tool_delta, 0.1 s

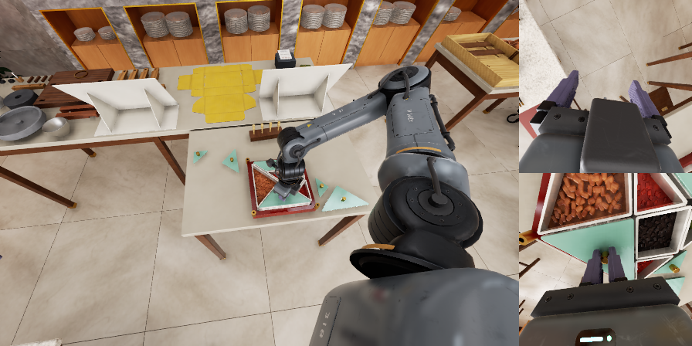R 96 703 329, 0 100 0, 62 0 79, 15. L -647 489 29, -44 87 24, 48 0 88, 94. Base. Head -61 58. Camera 773, 0 85 52, 100 0 0

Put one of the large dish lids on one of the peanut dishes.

R500500500500500500512 L500500500 B500500500
